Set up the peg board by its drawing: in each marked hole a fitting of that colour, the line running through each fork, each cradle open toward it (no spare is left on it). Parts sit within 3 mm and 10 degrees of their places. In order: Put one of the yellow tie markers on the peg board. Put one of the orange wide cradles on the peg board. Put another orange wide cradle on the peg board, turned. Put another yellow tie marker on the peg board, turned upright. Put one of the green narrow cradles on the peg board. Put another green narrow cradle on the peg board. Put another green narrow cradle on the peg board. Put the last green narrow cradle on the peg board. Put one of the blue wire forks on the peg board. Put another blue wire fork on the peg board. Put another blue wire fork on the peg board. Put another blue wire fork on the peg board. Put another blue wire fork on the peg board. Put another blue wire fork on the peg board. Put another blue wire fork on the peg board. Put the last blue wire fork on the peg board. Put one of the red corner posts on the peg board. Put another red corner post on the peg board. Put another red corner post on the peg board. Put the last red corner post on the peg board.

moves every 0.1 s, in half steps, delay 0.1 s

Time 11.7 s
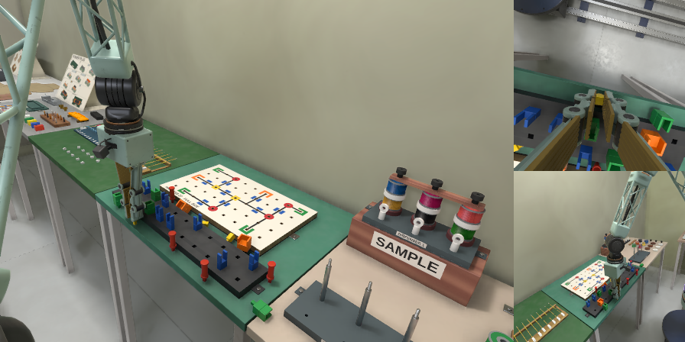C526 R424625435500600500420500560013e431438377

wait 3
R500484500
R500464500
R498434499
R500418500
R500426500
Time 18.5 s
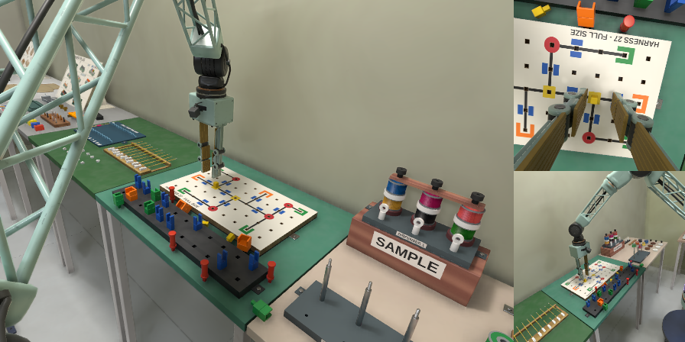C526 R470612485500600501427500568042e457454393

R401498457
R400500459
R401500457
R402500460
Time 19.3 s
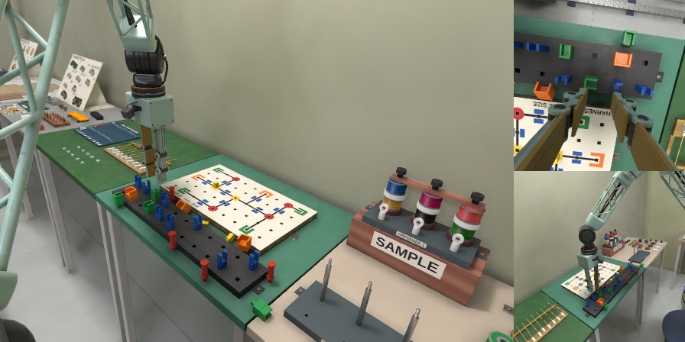C526 R429611468502600501427501568042e434444383

R432514471
R457532484
R480546491
R496544498
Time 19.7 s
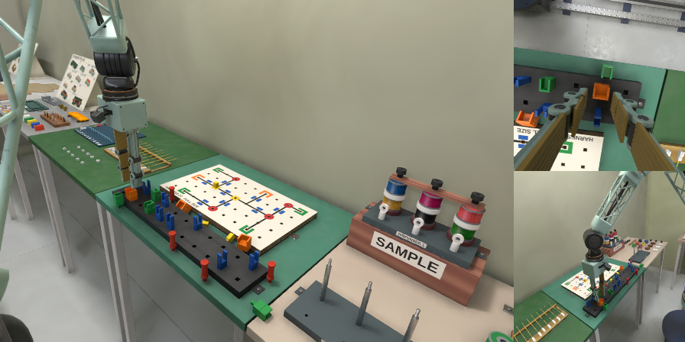C526 R414616462502600500427501568042e425445384

R500526500
R500512500
hold
hold
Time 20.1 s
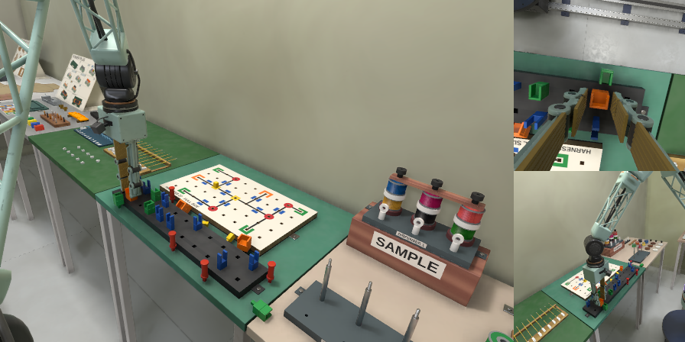C526 R414621462501600500427501568042e425447386

hold
R500500500500500500477
hold
hold
hold
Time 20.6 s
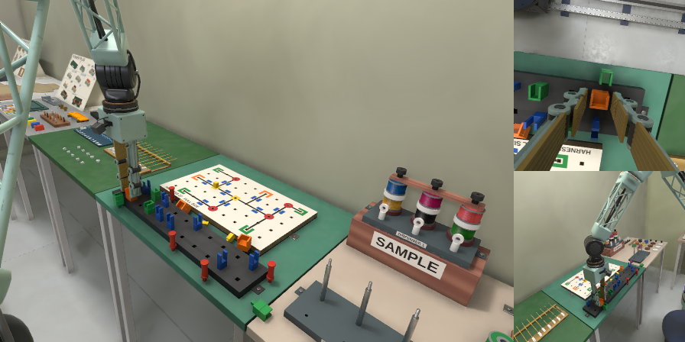C526 R414621462500600500427500568041e425447386

hold
hold
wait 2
R500484500
R504466502
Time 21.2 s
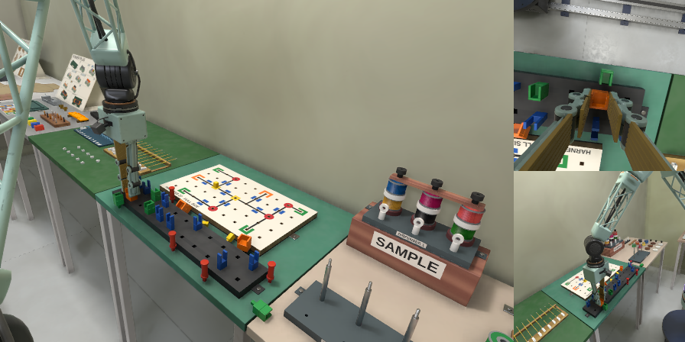C526 R414620462500600500427500568029e425446385

R514438502
R532424507
R561428511
R585454515
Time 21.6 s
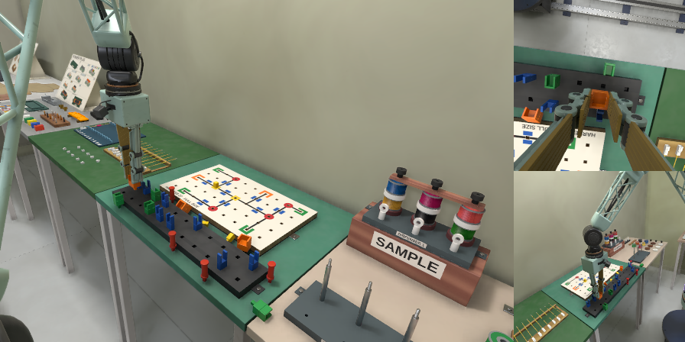C526 R420606463500600501427500568029e430439378

R601482518
R605496519
R605502519
R605502519
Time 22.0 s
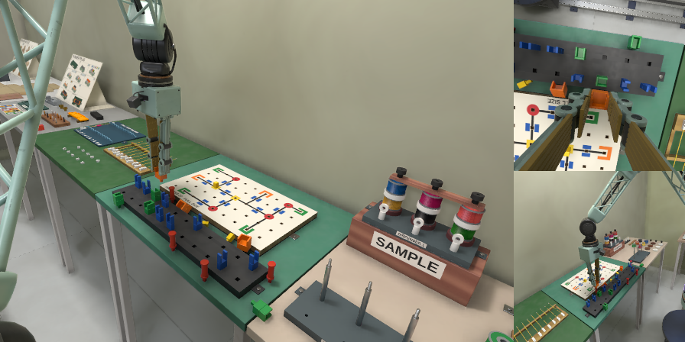C526 R439603466499600499427499568029e439439379

R605500519
R605500519
R605500519
R608500518
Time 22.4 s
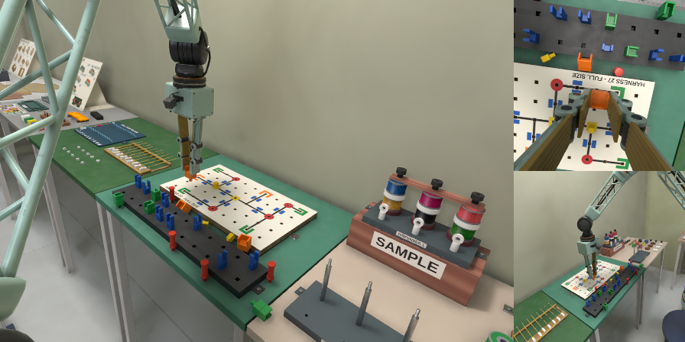C526 R461603470499600499427500568029e451442381

R608502518
R605500519
R604502521
R605502519
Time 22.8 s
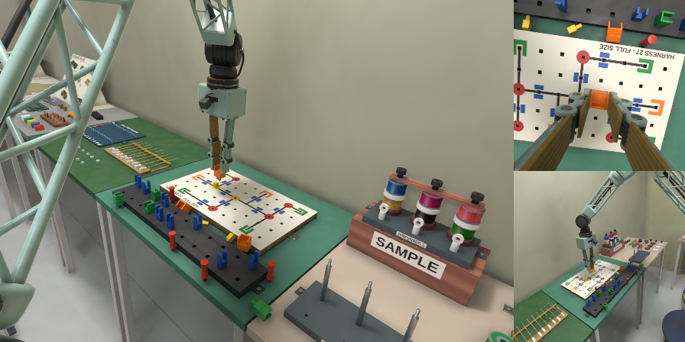C526 R483603474499600499427500568029e463445383

R605502519
R605502519
R603512518
R595528517
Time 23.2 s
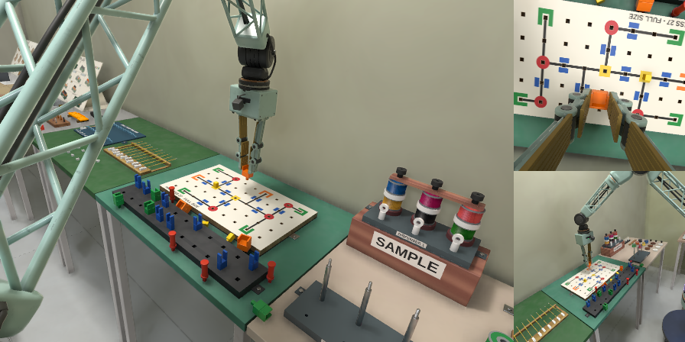C526 R505604478499600499427500568029e475451386

R571546513
R546558509
R520550504
R504534502
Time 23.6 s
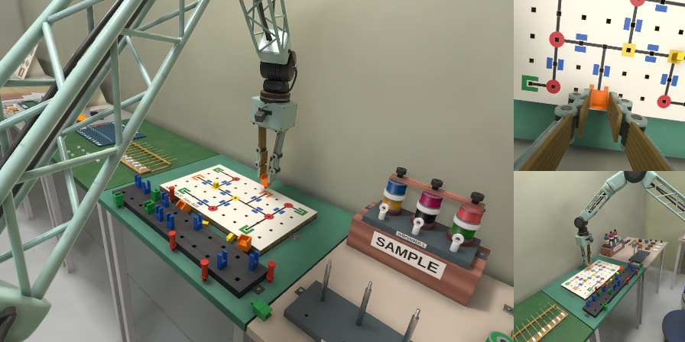C526 R519613481499600499427500568029e485459391

hold
R498506499
hold
hold
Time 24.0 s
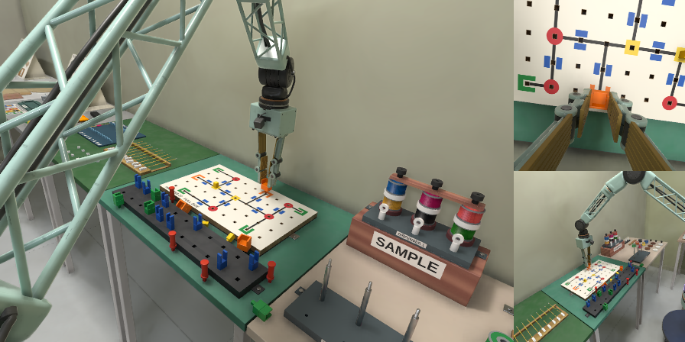C526 R519616481501600500427500568029e485461392

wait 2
R500502500
R500508500
R499512502
R499512502
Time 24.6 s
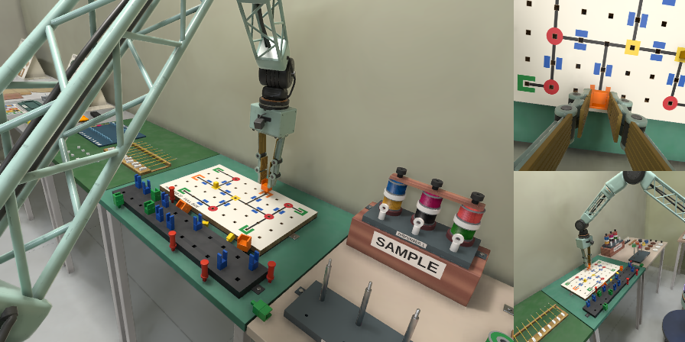C526 R519617480500600500427500568029e485461393

R500510500
R500512500502500501500
R500514500
R500514500
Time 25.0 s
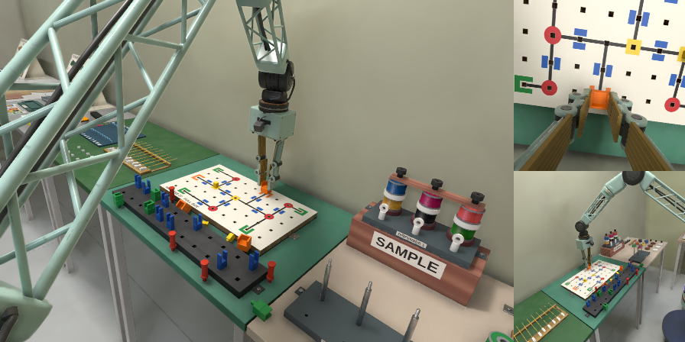C526 R519619481500600500427500568029e486462393

R500516500
R500518500
hold
R500504500
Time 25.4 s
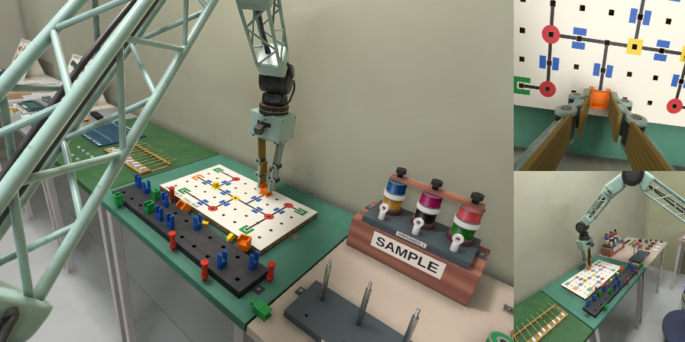C526 R519621481500600500427500568029e486463394

R500500500
hold
hold
R500500500500500500513
hold
